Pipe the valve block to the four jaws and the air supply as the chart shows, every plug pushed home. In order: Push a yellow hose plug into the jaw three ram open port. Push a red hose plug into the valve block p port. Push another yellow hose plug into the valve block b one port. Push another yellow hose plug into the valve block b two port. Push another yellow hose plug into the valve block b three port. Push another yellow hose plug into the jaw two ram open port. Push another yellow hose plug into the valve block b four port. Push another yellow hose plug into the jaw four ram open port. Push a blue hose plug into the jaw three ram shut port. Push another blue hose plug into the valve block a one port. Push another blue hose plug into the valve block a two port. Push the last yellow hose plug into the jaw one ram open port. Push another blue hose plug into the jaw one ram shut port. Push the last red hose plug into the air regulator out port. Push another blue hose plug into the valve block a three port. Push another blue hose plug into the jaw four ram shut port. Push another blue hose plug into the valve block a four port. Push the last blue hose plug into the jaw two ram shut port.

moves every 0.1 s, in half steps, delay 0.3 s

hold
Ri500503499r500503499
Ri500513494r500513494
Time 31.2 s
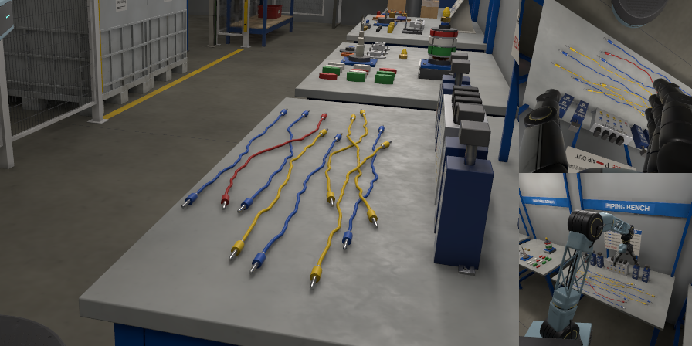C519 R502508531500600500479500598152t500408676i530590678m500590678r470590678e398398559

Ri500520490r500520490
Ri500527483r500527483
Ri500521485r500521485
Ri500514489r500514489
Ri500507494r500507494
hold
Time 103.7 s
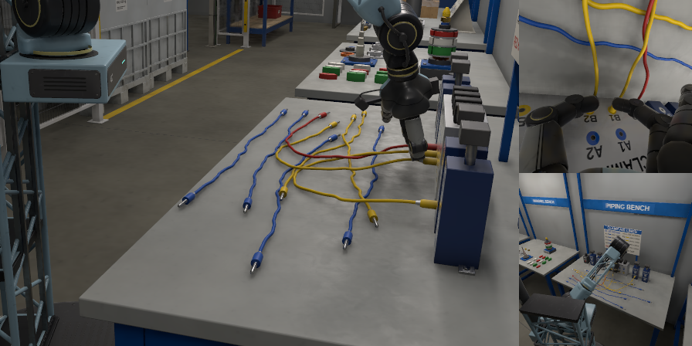C519 R581596584525593527489475596020t500477658i530624658m500521660r470624658e477458542

R485500632493446501500
R488504631493448501500
R488506631494448499500
R489506629494448499500
R488504631493448496500
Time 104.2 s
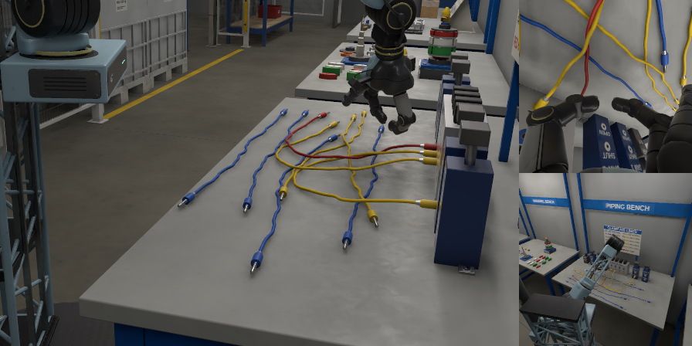C519 R574594617510595529445481581018t500478658i530624657m500520660r470624658e487461553

R487504633493450496500
R487506633493450496500
R489508629496448495500
R487514628497448494500
R487518624497452494500
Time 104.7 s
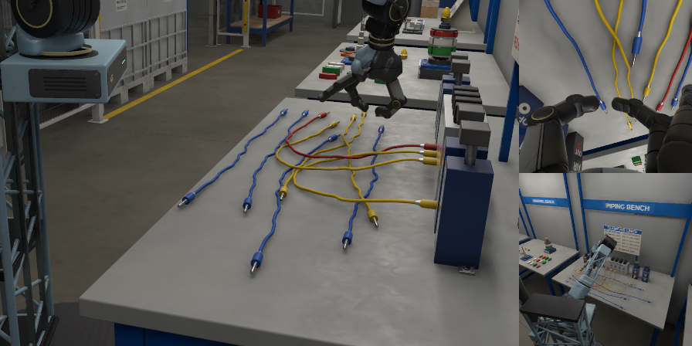C519 R571596652499597525413487547018t500478658i530624657m500520660r470624658e499468572

R488524610497458494500
R490530591498466496500
R494528563499480497500
R495520541499490497500
R498510520
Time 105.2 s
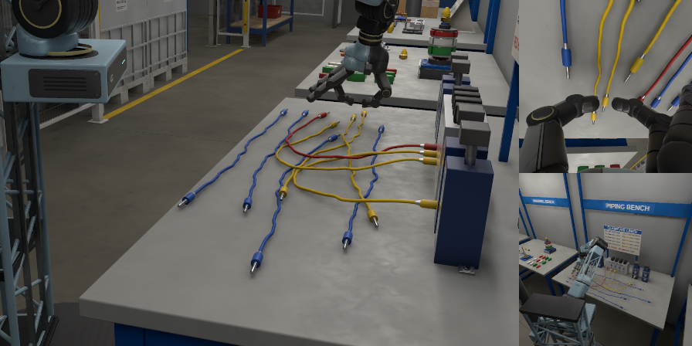C519 R567601684493598520400492505018t500478658i530624657m500520660r470624658e509480592

R499502506
R500500500
hold
R501502498
R503512495501500498500
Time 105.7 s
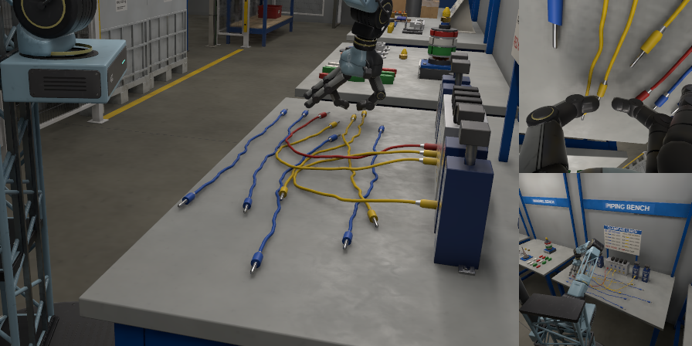C519 R566605691493598519400493498018t500478658i530624657m500520660r470624658e510483597

R505522491
R501526494
R497524498
R489518503500494500500
R485510503500488500500
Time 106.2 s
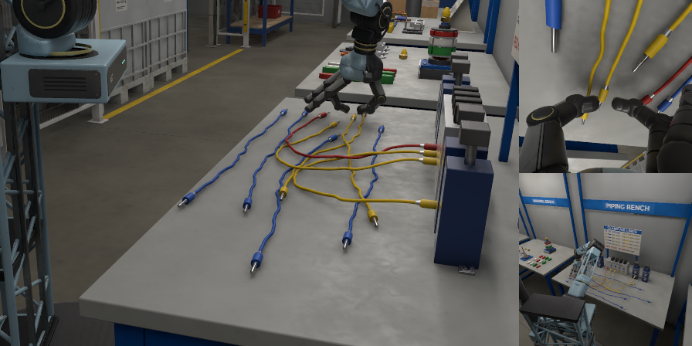C519 R567608690494598519400494498018t500478658i530624657m500520660r470624658e511484596

R482506504500484500500
R481504505500484500500
R481504505500486500500
R482504504500486500500t500499500
R490506501
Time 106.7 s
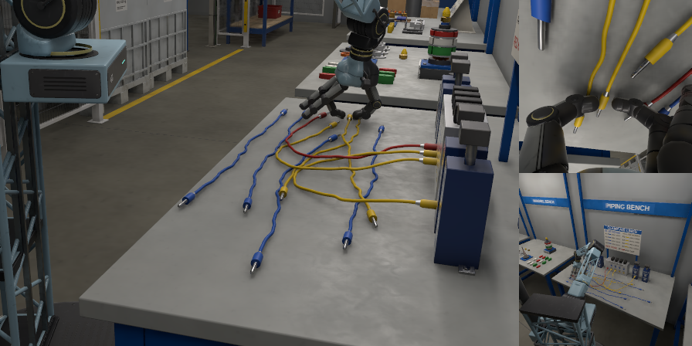C519 R563611691492598518401494488018t500478658i530624657m500520660r470624658e511486596

R495508502
hold
hold
R500506500t500500501
hold
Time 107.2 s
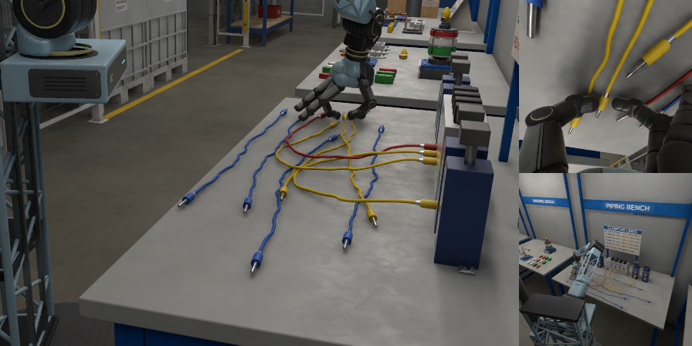C519 R561612691491598518402495482019t500478657i530624657m500520660r470624658e511486596

hold
Rt500502501m500497500
Rt500504501m500495500
Rt500504501m500495500
Rt500504501m500495500
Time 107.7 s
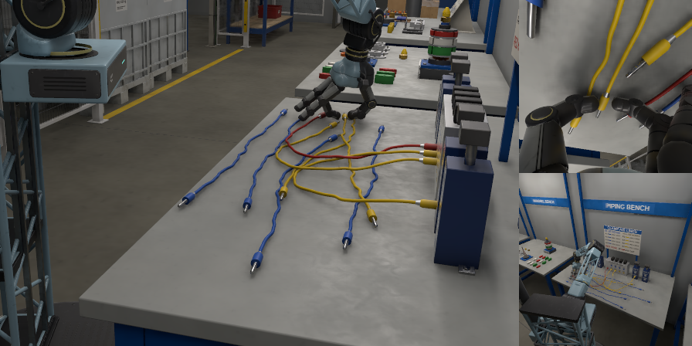C519 R561612691492598518402495482018t500478657i530624657m500519660r470624658e511486596

Rt500504501m500495500
Rt500501499i500499501m500496498r500500499
Rt500504498i500494505m500493496r500497502
Rt500506497i500493506m500489494r500493505
R498502499i500492506r500493505
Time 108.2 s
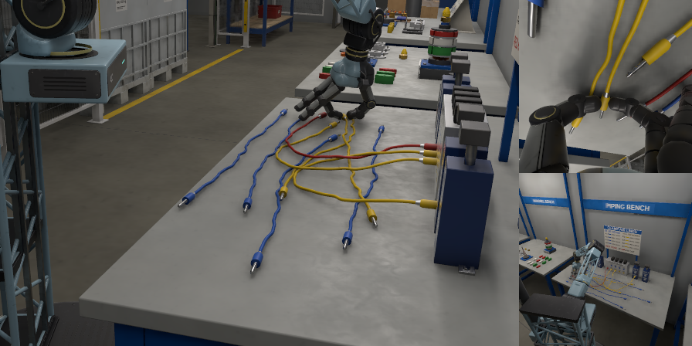C519 R561612692492598518402495481009t500482658i530624657m500514661r470623659e511486596

R498492499i500492506r500495504
R498480499i500492506r500497502
R500464500i500492505r500498501
R500458500i500492505
R499464502t500506497i500492505r500496502
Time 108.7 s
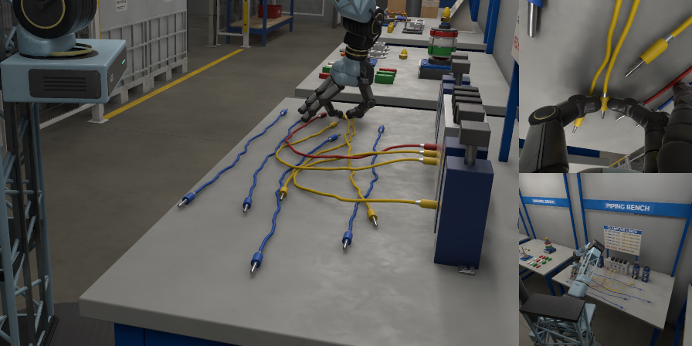C519 R561610691491598518402494481007t500482658i530613666m500512660r470610669e511485596

R500474500i500492505r500494503
Ri500492504r500494503
Ri500495502r500494503
Ri500496501r500494503
Ri500496501r500494503
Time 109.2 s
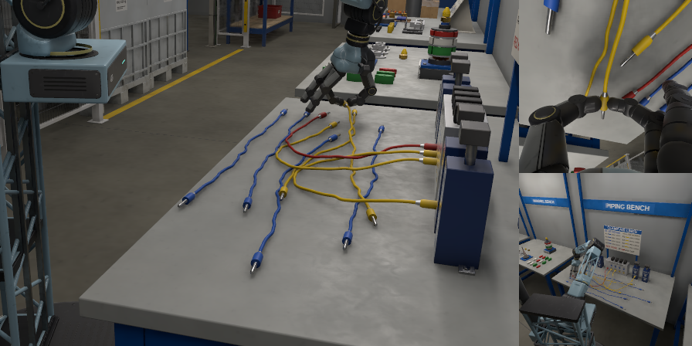C519 R561602691491598518402494482007t500482658i530600674m500512660r470603672e509480595

R500496491500504500500
R501490470501514503500
R503482446500526504500
R506478428500542504500
R508480417501552507500
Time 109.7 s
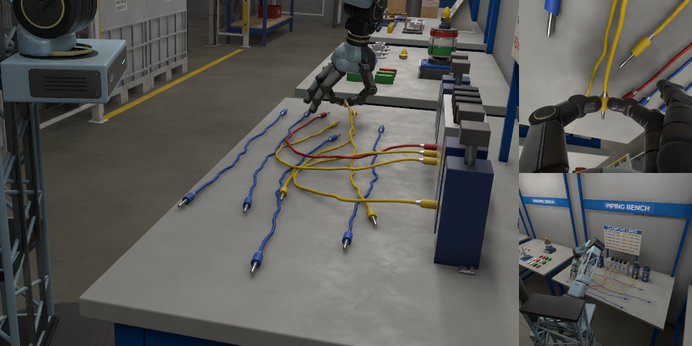C519 R561601689491598518401494486007t500482658i530594676m500512660r470596676e508479593

R510482409502558508500
R517486401502562508500
R517488401502562508500
R519494401502562508500
R521498402503562506500
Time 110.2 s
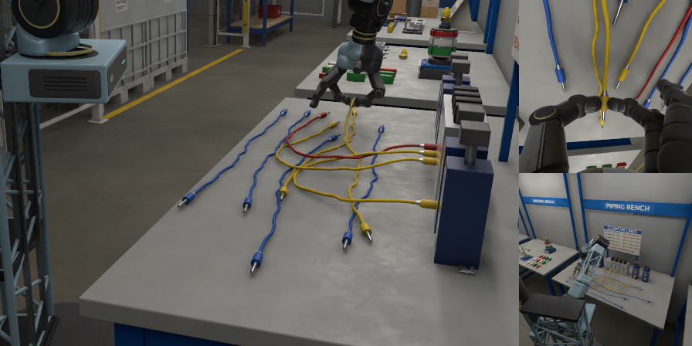C519 R564597667495597523406488533007t500482658i530594676m500512660r470596676e500468580

R521500402503562506500
R523498403504562505500
R521500402505562503500
R518500402505562503500
R512500401507562504500
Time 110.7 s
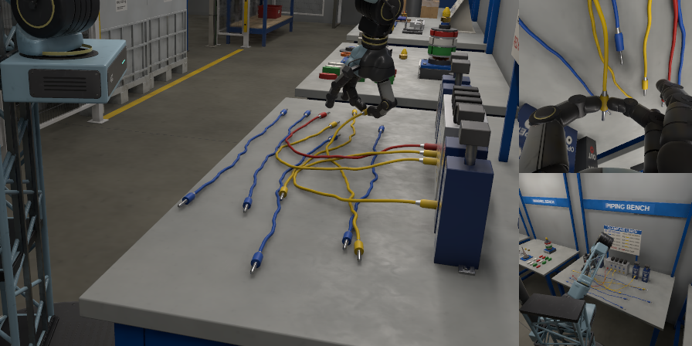C519 R570596641504596526441481579007t500482658i530594676m500512660r470596676e492459569

R508500401508564502500
R502500395507560499500
R493500386504552500500
R485500377503538499500
R483500371501520498500
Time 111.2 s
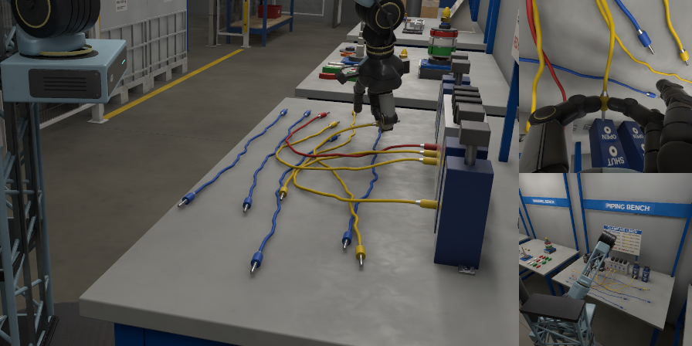C519 R573596614518595527495474596007t500482658i530594676m500512660r470596676e483452562

R482502370
R487506369
R498514377
R518526402
R534536432
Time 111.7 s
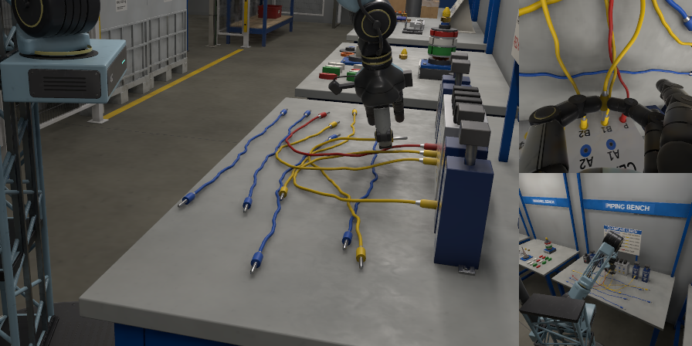C519 R570597580523594524512473595007t500482658i530594676m500512660r470596676e473451545

R536534461499500502500
R527524481
R515510494
R506502501
R502498501
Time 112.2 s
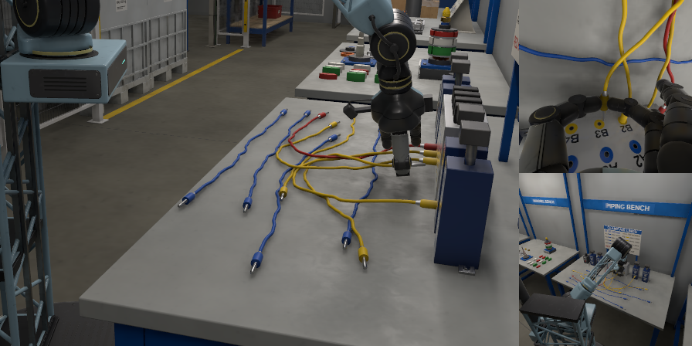C519 R577604564522594525512472595007t500482658i530594676m500512660r470596676e476462535

hold
hold
R501500498
R505500496501496503500
R511500493502492505500
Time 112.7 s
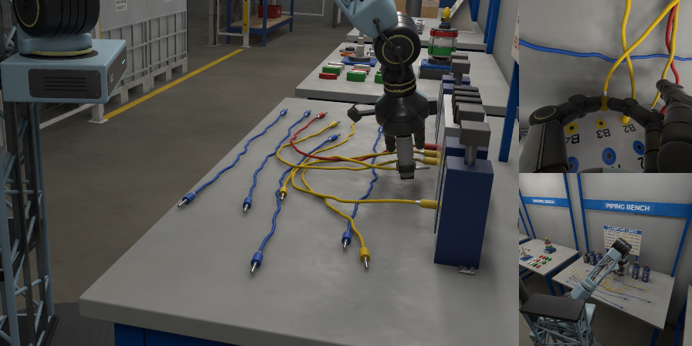C519 R577604563522594524512473595007t500482658i530594676m500512660r470596676e476462535

R514500492502494505500
R512498495
R510498499
R510498499
R511496501
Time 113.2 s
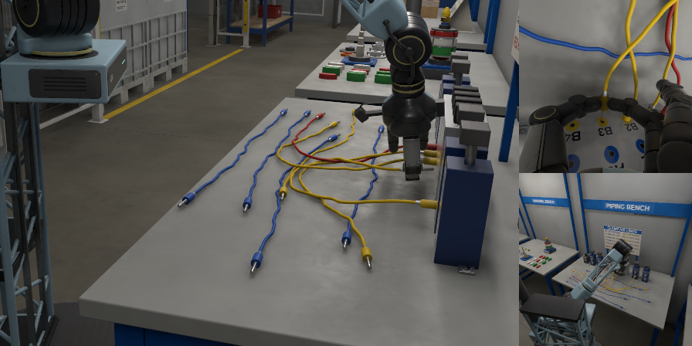C519 R580604562518595526510472596007t500482658i530594676m500512660r470596676e478466534

R510490506
R513490505
R512492502
R512496500
R512494500
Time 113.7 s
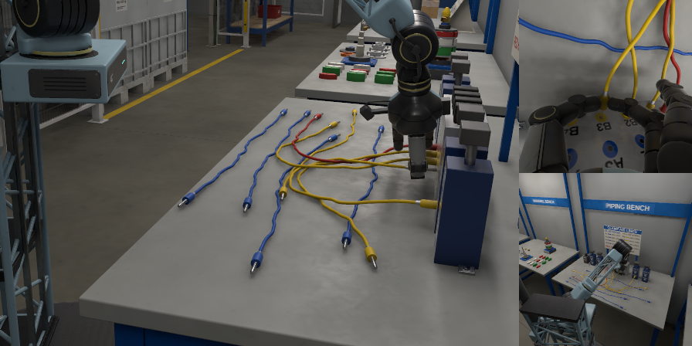C519 R582603563518595526510472596008t500481659i530594676m500512660r470596676e479466535

R512498500
R512500500
hold
hold
hold
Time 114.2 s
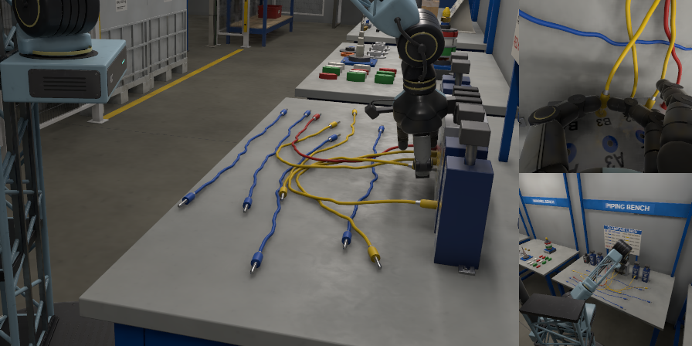C519 R584603562518595526510472596008t500481659i530594676m500512660r470596676e480468535

R504498500
hold
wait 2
R501496503t500512493i500504499m500485491r500502499
R499496502t500517490m500477485
R502494501t500518489i500501500m500476484r500500499
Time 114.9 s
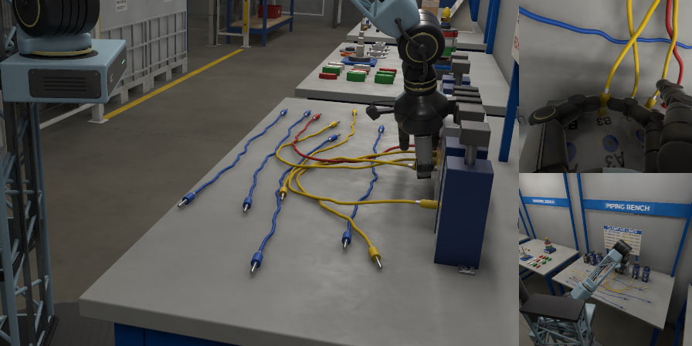C519 R585603562519595526510472596007t500481659i530594676m500512660r470596676e480468535

R503496502i500498501m500475484r500499500
R506498501t500519488m500475483r500498501
R506500501i500498501
hold
hold
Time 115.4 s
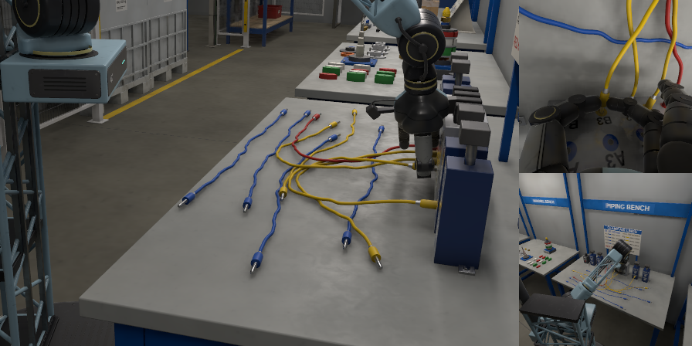C519 R585603562518595526510472596006t500481659i530596676m500511660r470596675e480467535

hold
hold
R505500503t500513492m500482489
R502500504501498498500t500504498m500494497
R494504506499496493500t500499500m500500501
R487510506498492487500m500501500
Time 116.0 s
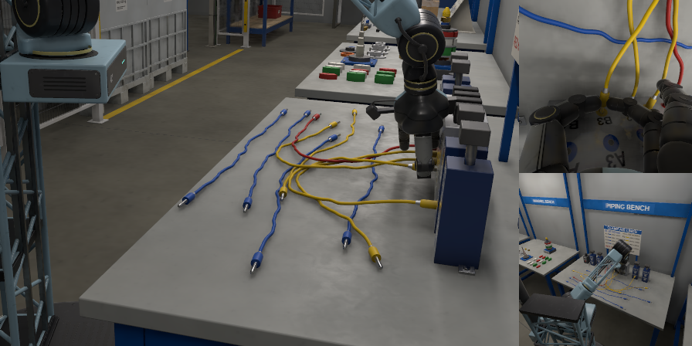C519 R585603562518595525510473596006t500481659i530595676m500511661r470595676e480467535

R480512507498490483500
R479510504498490483500t500499500m500501499
R486506504500494488500t500496500m500503499
R495502502t500494499i500511494m500508499r500511494
Ri500519490m500508498r500519489
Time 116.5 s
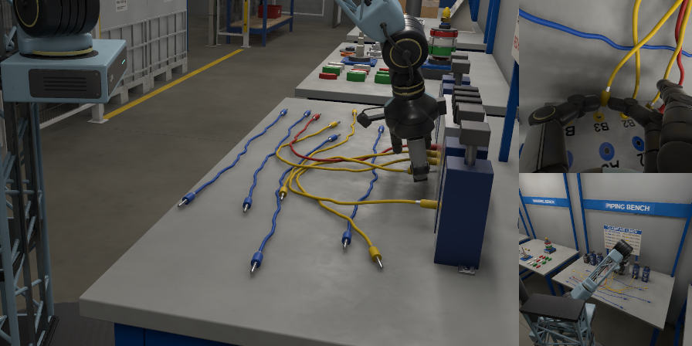C519 R582605563528593526501473596010t500480659i530595676m500513661r470595676e476465532

Rt500498499i500522486r500522486
Rt500502499i500515490m500501500r500517488
Rt500503500i500509492m500499501r500511492
Rt500503500i500510492m500498501r500507495
Ri500509492
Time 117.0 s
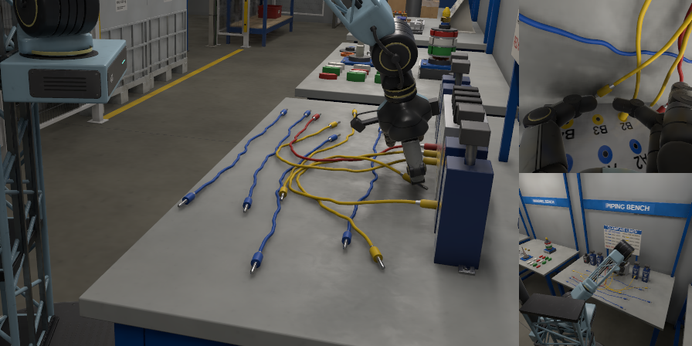C519 R581605563529592526500473596023t500475658i530615665m500522659r470617663e475465530

Ri500505496m500499500r500501499
Ri500504496
Ri500502498r500502498
R499500502499502502500t500498500m500502500
R498500503500510509500
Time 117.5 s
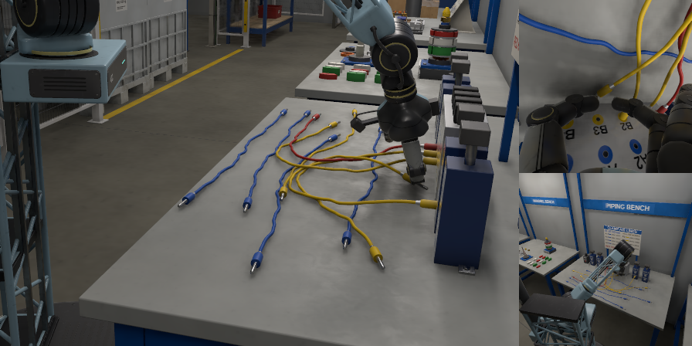C519 R581605563529592526500473596018t500478658i530623658m500520660r470623659e475465530

R496500507501518514500
R495500509502522517500
R493498508502522517500r500503497
R493498508500520516500
R495502509501518514500
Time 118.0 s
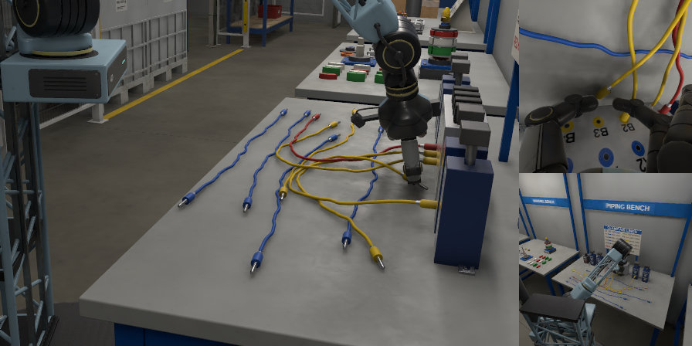C519 R580606564524594524513473595022t500476658i530624657m500522660r470623659e478464536

R497512505500510509500
R500520500
R500520500
R500518500500500500500
R498514499
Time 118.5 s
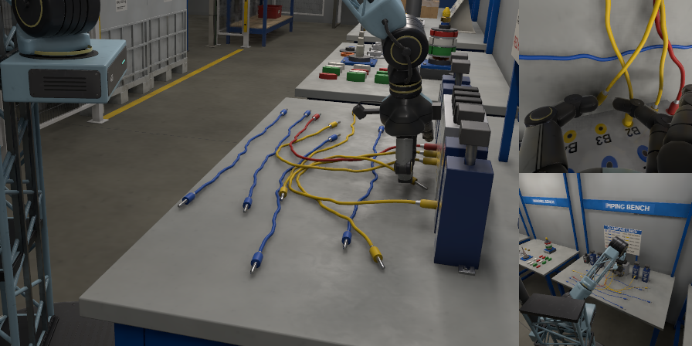C519 R579608566517596521527474593022t500476658i530624657m500522660r470622659e482463542

R498514499
hold
hold
hold
Rm500497499
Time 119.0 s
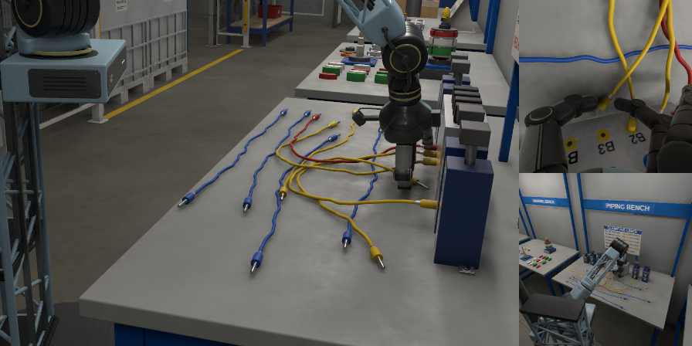C519 R579610566518596522527473592024t500476658i530624657m500524660r470622659e482465541

hold
R498506496498498499500
R495506493498496499500m500497500
R494506490498494496500m500496500
R494506490498494496500
R494506490498496496500
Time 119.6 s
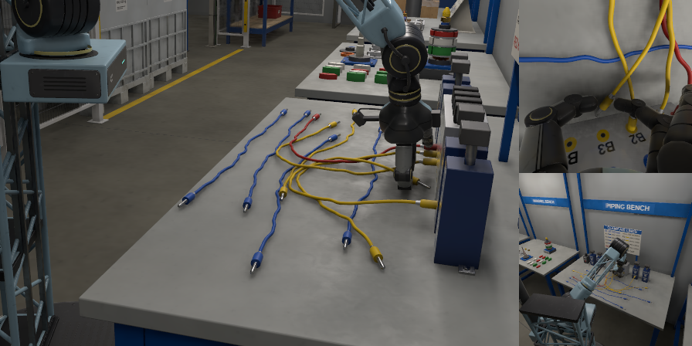C519 R579610565519596523526473593025t500476658i530624657m500524660r470622659e482465539

R494506490498496496500m500494498
R496504491498494495500m500495498
R496502491
R497500494499498497500m500499500
R499500497
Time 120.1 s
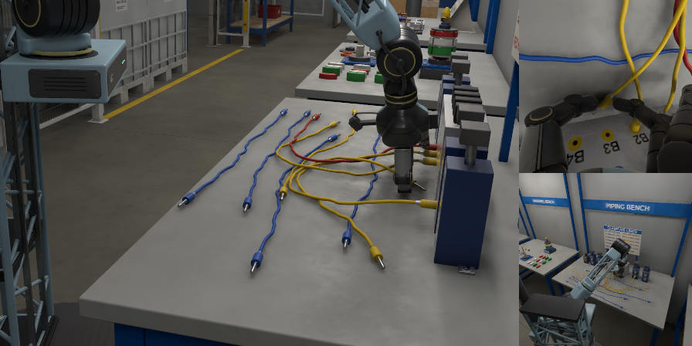C519 R578610563521595523521473594021t500476658i530624657m500520660r470622659e480465536

Rm500501500
hold
Rm500502501
Rm500502501
hold
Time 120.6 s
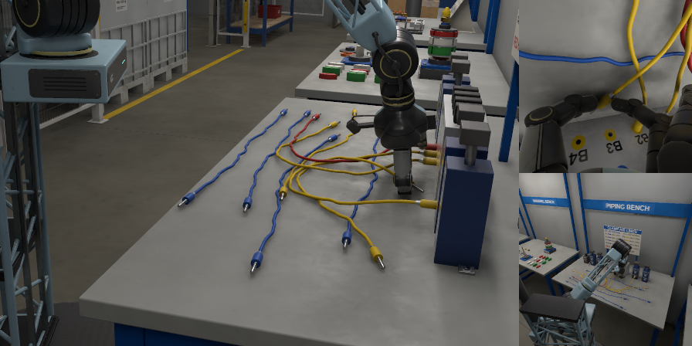C519 R577610562523595523519473594020t500476658i530624657m500519659r470622659e479465536

hold
Rm500501500
hold
Rt500503500m500497500r500502498
R499502502498500499500t500505500m500495500
